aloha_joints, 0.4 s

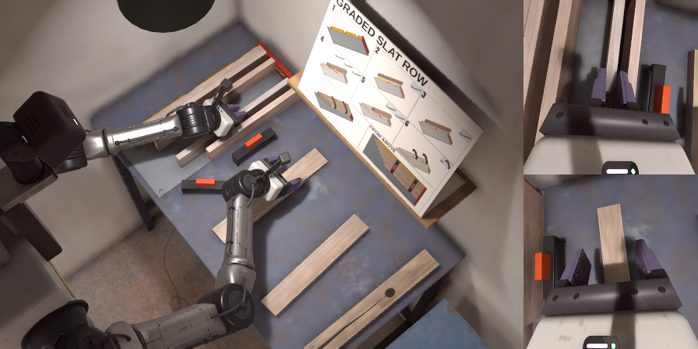R joints 46 7 -69 63 -4 -52 -110, 670 -13 81, 79 3 -61, 4 -100 0, 72. L joints 30 16 -32 69 2 -44 -146, 684 212 67, 77 1 -64, 1 -100 0, 16. Torso joints 505. Camera 171 -643 1800, 24 35 -91, 79 -61 -3
[0.525, 0.279, -0.563, 1.211, 0.036, -0.775, -2.540, 0.18, 0.801, 0.126, -1.207, 1.102, -0.063, -0.915, -1.924, 0.76, 0.505]

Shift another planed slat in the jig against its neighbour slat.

[0.536, 0.338, -0.562, 1.241, 0.110, -0.783, -2.571, 0.08, 0.801, 0.126, -1.207, 1.103, -0.063, -0.916, -1.924, 0.76, 0.505]
